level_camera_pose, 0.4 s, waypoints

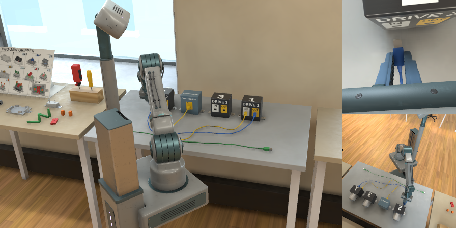R -151 1013 2051, 11 94 31, 95 0 -33, 15. Base. Camera 1917, -3 46 89, 100 5 0
R462753763511594531595500467015 B500500500

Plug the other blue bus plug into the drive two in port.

R463753765511594531595500467000
